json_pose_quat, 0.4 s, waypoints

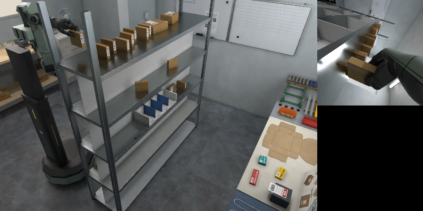R 29 -577 917, 2 -93 -36, 100 1 2, 22, tips 20 35 148, 31 76 150, 9 76 150, -13 52 68. Base. Camera -942 -1929 1440, 67 45 -58, 56 -83 1
{"arm": {"position": [0.029, -0.577, 0.917], "rotation": [0.408, 0.584, 0.584, -0.389], "gripper": 0.022, "thumb": [0.020, 0.035, 0.148], "index": [0.031, 0.076, 0.150], "middle": [0.009, 0.076, 0.150], "ring": [-0.013, 0.052, 0.068]}, "base": [0.000, 0.000, 0.000]}

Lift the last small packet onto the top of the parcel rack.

{"arm": {"position": [0.025, -0.613, 0.891], "rotation": [0.407, 0.579, 0.581, -0.403], "gripper": 0.007, "thumb": [0.021, 0.052, 0.144], "index": [0.030, 0.068, 0.148], "middle": [0.008, 0.068, 0.146]}}
